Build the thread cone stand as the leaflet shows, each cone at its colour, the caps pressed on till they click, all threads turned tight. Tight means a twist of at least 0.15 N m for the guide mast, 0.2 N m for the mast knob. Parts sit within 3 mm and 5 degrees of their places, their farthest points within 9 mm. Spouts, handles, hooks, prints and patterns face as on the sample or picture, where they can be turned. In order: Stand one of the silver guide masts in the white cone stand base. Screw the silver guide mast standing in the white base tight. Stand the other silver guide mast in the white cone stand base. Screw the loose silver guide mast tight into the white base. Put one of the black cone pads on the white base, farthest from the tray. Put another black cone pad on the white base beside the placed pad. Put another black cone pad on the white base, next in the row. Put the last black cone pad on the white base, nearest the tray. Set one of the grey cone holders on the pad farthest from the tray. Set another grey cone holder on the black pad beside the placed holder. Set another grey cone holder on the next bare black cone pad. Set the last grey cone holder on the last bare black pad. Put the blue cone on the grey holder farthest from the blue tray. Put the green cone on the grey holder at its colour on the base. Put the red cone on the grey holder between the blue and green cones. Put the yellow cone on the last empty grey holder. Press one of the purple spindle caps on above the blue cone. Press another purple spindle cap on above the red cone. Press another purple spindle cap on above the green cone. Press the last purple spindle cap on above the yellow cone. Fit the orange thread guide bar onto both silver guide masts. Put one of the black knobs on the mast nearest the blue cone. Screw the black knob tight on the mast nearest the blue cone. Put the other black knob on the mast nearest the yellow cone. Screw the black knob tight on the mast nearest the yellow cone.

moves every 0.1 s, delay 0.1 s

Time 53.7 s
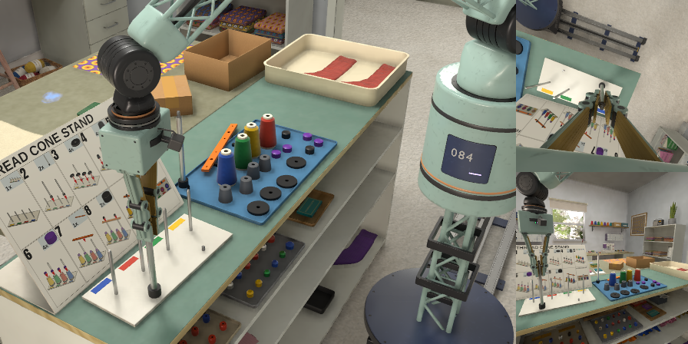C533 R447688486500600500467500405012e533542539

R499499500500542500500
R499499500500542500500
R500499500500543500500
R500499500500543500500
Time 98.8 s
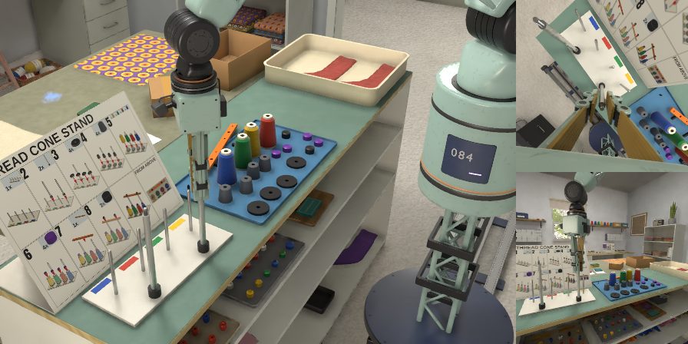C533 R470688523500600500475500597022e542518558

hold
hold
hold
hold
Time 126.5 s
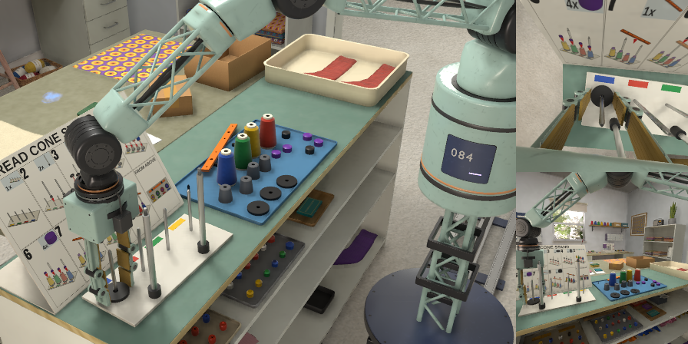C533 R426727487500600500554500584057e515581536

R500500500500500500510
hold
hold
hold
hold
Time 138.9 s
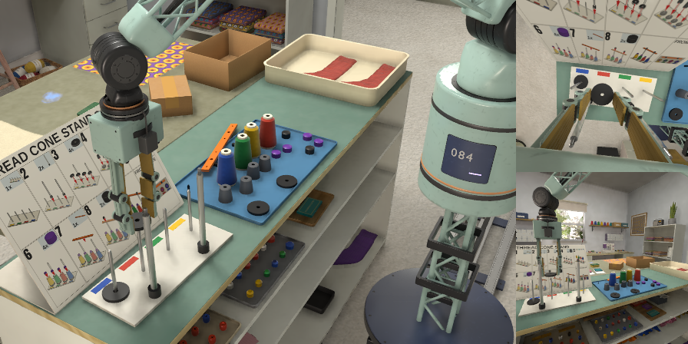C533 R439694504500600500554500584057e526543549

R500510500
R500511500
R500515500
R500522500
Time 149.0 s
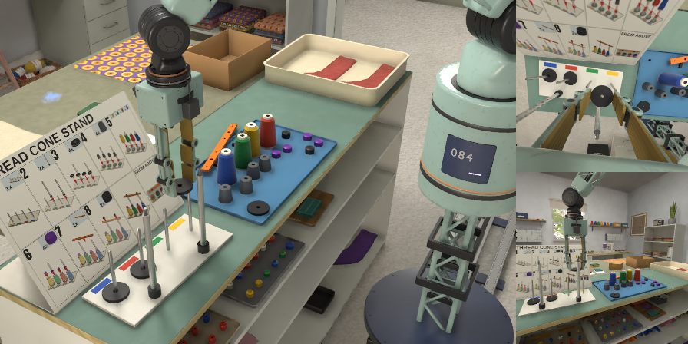C533 R456689529502600501554498584056e535523563

R483509484
R492510492
R497508497
R499504499
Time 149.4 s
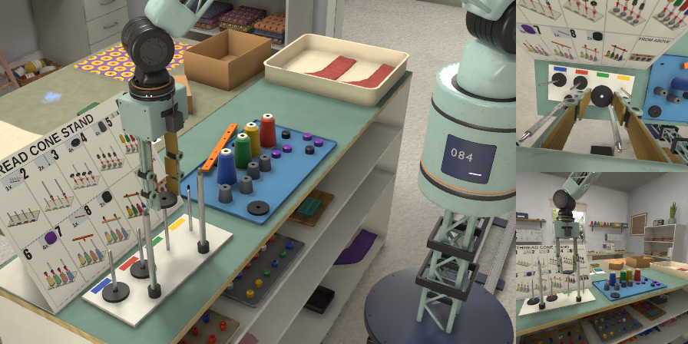C533 R450693523501600500554499584056e531531559

hold
hold
hold
R500504501
R500507501
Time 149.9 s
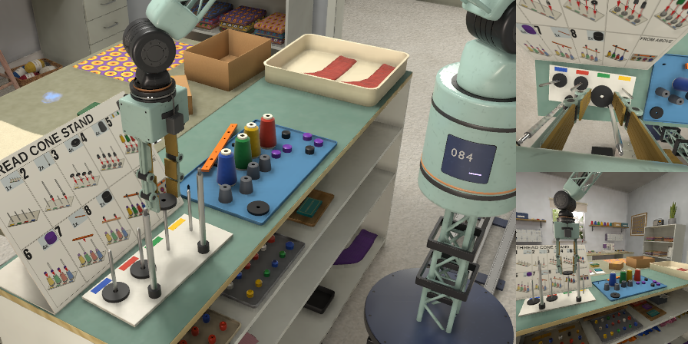C533 R449693523500600500554500584056e530531559

R500510500
R500510500
R500512500
R500515500
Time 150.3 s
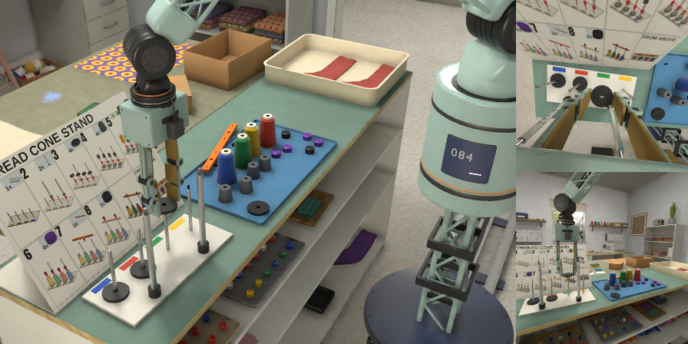C533 R449697523500600500554500584056e529533558

R500521500
R500529500
R500537500
R500541500
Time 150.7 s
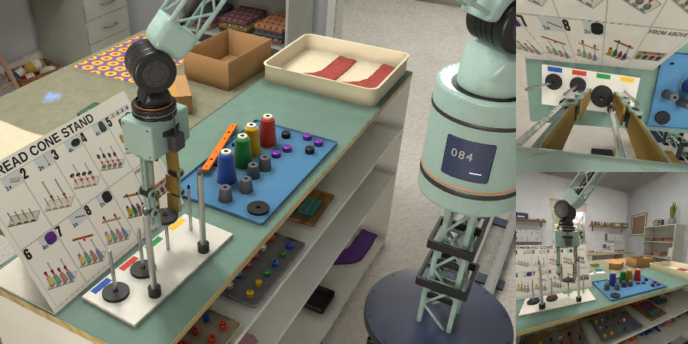C533 R449706523501600500554500584056e526538557

R500539500
R500534500
R500525500
R500516500
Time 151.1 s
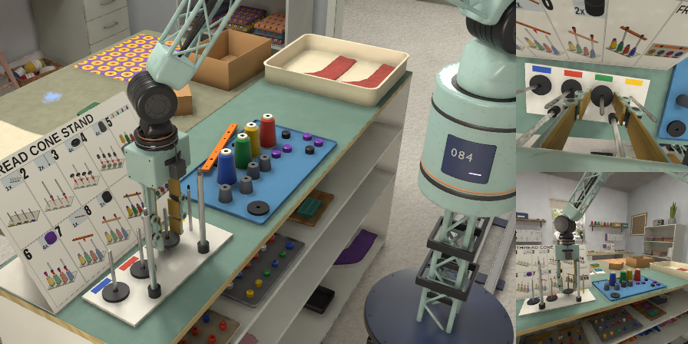C533 R449722523501600500554499584056e520549555

R500509500
R500504500
hold
hold
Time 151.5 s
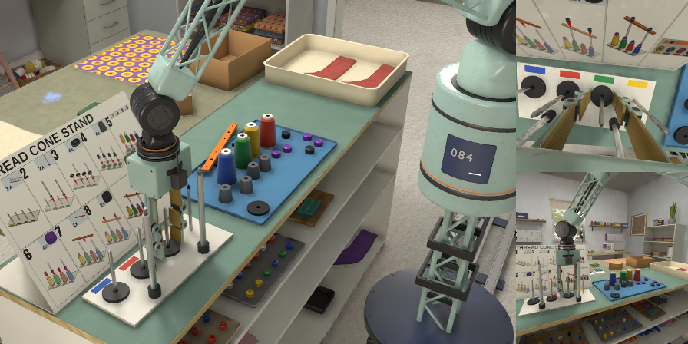C533 R449727523500600500554500584056e519552554

R500500500500500500511
hold
hold
hold
hold
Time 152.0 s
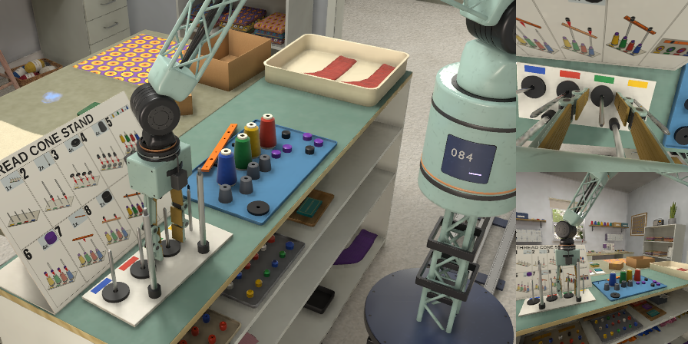C533 R449727523500600500554500584067e519552554

hold
R500490500
R500478500
R500463500
R501456500
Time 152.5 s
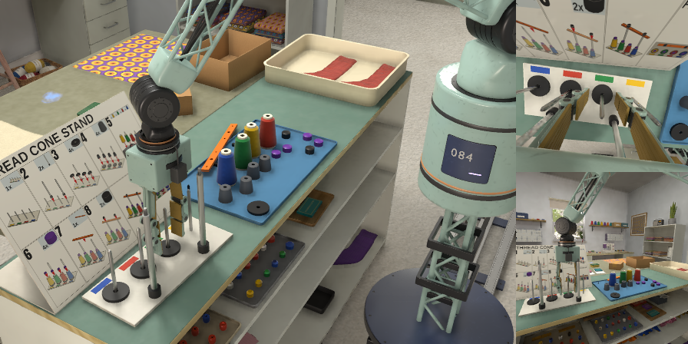C533 R449723523500600500554500584067e520549555

R502449502
R506447505500501499500
R514453512501504499500
R524462520501507499500
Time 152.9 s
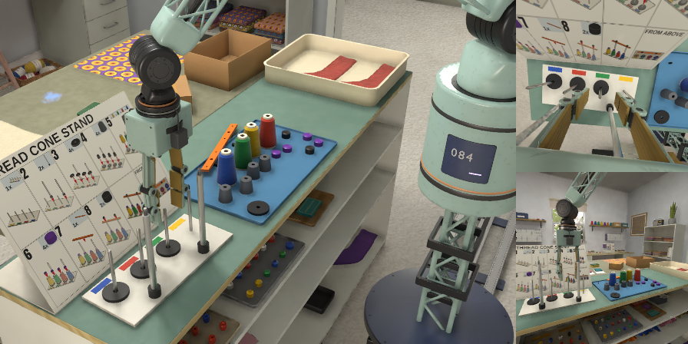C533 R451700525499600499555501584067e528535558

R534476529500510499500
R540488535500512499500
R543499537501513498500
R544506536501513498500
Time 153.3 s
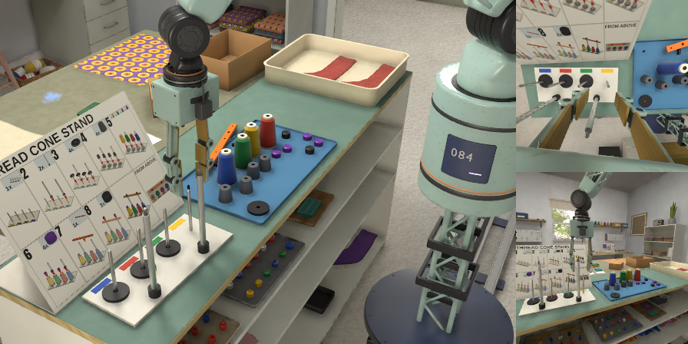C533 R463691535498600499565502576067e538519566

R544512536501513498500
R543516536501512498500
R541519535501512497500
R540524534501511497500
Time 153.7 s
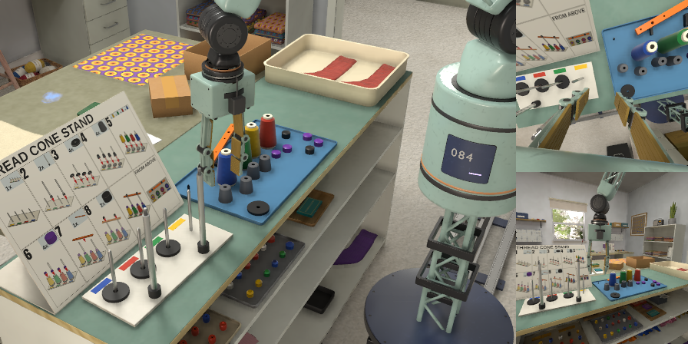C533 R483696552498600499579502561067e543511573

R536530531501510498500
R533536528501509499500
R524538521501507499500
R516537514501505498500
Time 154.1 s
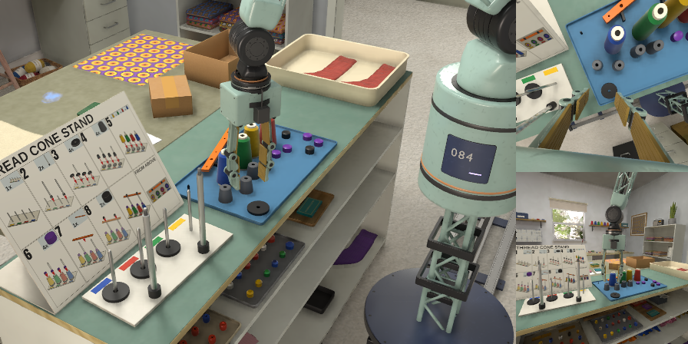C533 R498709564499600499587502549067e539513577

R508530507
R505523503501501499500
R502513501
R501506500
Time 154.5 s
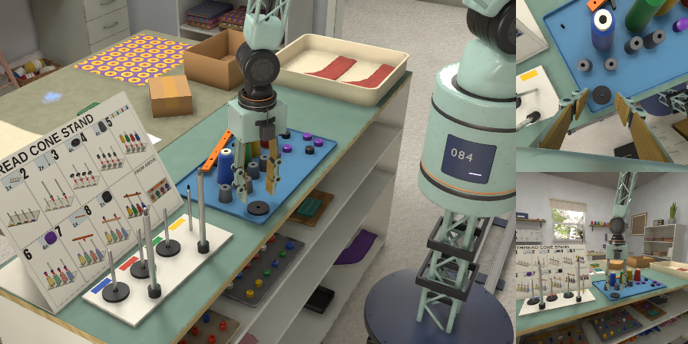C533 R501721567500600500589500546067e531522576

R500502500
hold
hold
hold
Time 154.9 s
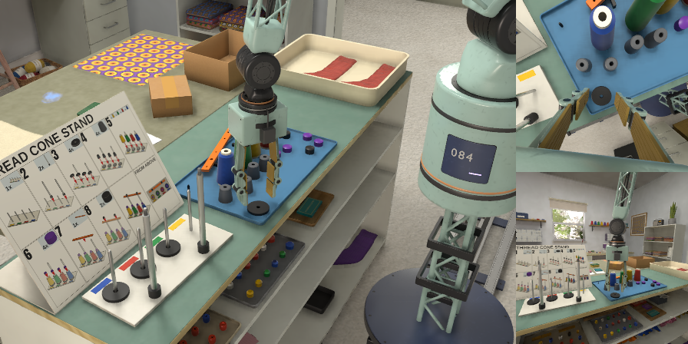C533 R501722567500600500589500546067e530523576

R500507500
R500513500
R500516500
R500512500
R500508500
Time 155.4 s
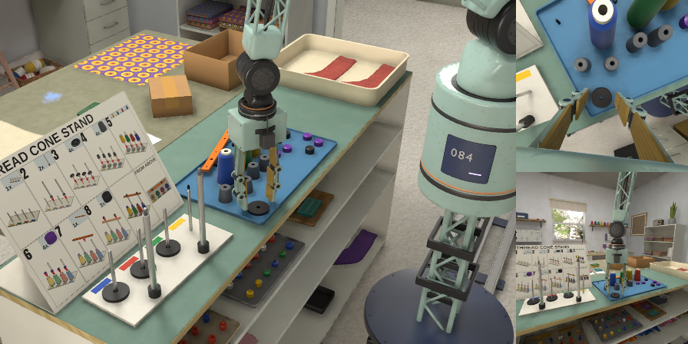C533 R501726567500600500589500546067e528527575

R500505500
R500502500
hold
hold
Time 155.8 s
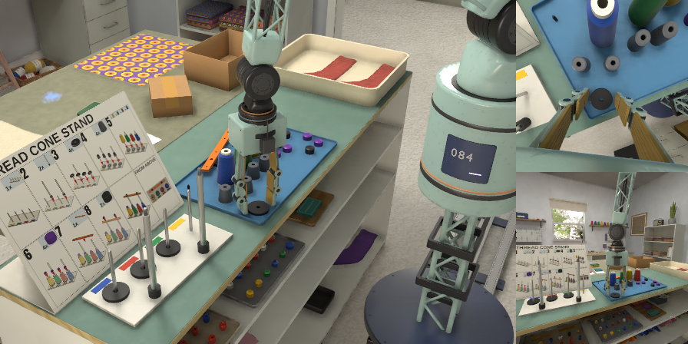C533 R501728567500600500589500546067e526529575

R500500500500500500487
hold
hold
hold
R500500500500500500493
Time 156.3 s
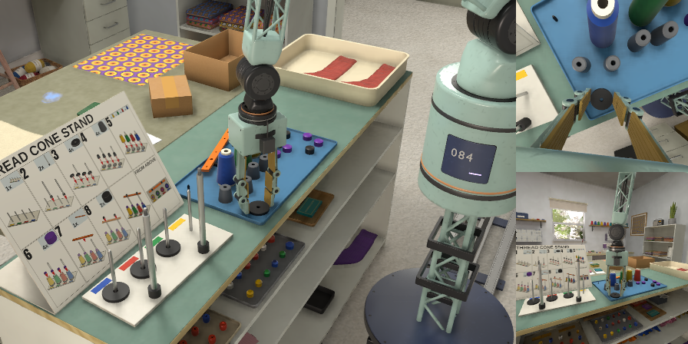C533 R501728567500600500589500546058e526529575

hold
hold
hold
R500490500
R498478499
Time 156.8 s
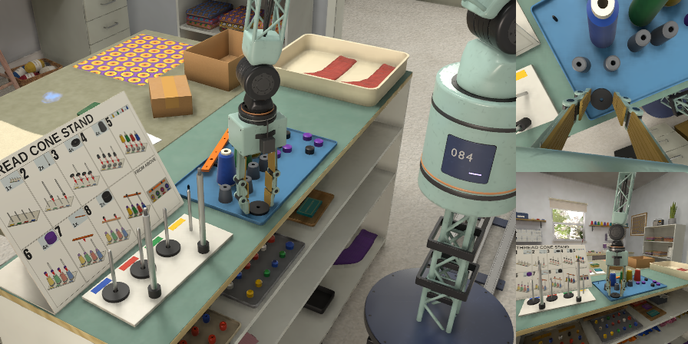C533 R501728567500600500589500546057e526529575

R495465497500498500500
R490458494500496500500
R483454490500494499500
R475454485501492499500
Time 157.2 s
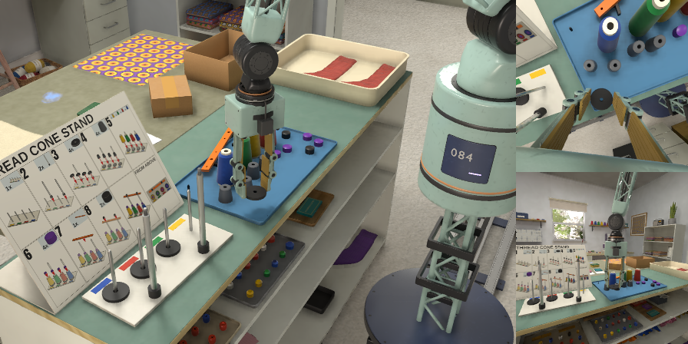C533 R498713565499600500587501550057e534518577

R467460481501489499500
R461466477500486500500
R457472475499484500500
R454477473499484501500
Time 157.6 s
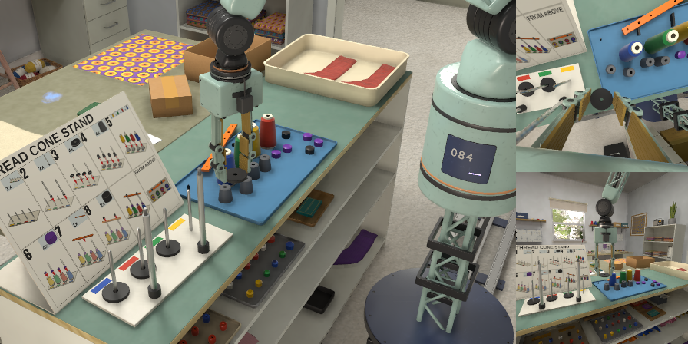C533 R484697557501600501577499564057e541511576

R453483472499484501500
R454488473499484501500
R461496478499486502500
R472504483499490502500
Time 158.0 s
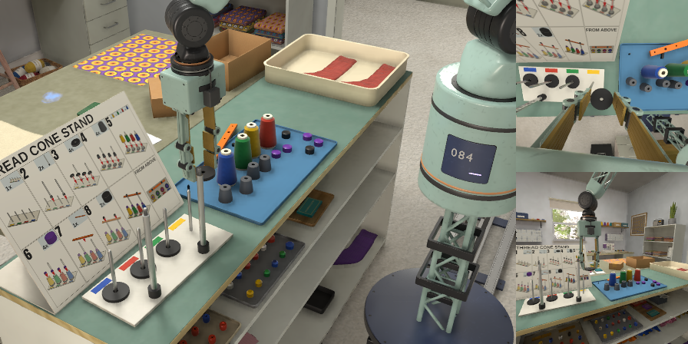C533 R466689546502600501560498580057e538515572

R484510490499494502500
R491511495
R497509498499499502500
R499505499
